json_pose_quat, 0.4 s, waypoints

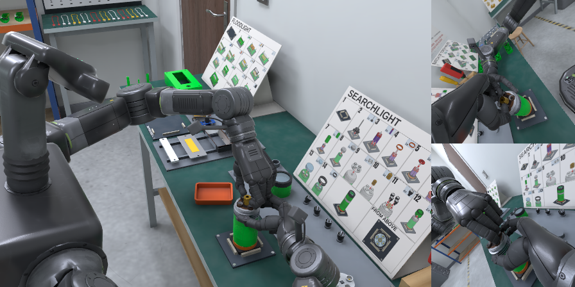R 467 -46 913, -40 88 -25, 91 42 2, 49, tips 18 15 124, 29 79 125, 5 80 125, -10 43 56, -22 42 51. L 467 -39 937, 1 0 -100, 8 100 0, 11, tips 17 -29 107, 17 -66 108, 6 -44 74, -10 -40 66, -22 -39 59. Base. Camera 33 -610 1533, 44 73 -53, 85 -52 0
{"right": {"position": [0.467, -0.046, 0.913], "rotation": [0.511, -0.422, -0.670, -0.334], "gripper": 0.049, "thumb": [0.018, 0.015, 0.124], "index": [0.029, 0.079, 0.125], "middle": [0.005, 0.080, 0.125], "ring": [-0.010, 0.043, 0.056], "little": [-0.022, 0.042, 0.051]}, "left": {"position": [0.467, -0.039, 0.937], "rotation": [0.004, 0.042, 0.999, 0.002], "gripper": 0.011, "thumb": [0.017, -0.029, 0.107], "index": [0.017, -0.066, 0.108], "middle": [0.006, -0.044, 0.074], "ring": [-0.010, -0.040, 0.066], "little": [-0.022, -0.039, 0.059]}, "base": [0.000, 0.000, 0.000]}

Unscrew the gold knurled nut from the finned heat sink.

{"right": {"position": [0.466, -0.048, 0.906], "rotation": [0.511, -0.426, -0.670, -0.328], "gripper": 0.034, "thumb": [0.020, 0.063, 0.105], "index": [0.021, 0.051, 0.118], "middle": [0.006, 0.055, 0.117], "ring": [-0.011, 0.043, 0.056]}, "left": {"position": [0.466, -0.041, 0.935], "rotation": [0.001, 0.339, 0.941, 0.000], "gripper": 0.003, "thumb": [0.018, -0.032, 0.106], "index": [0.019, -0.059, 0.108]}}
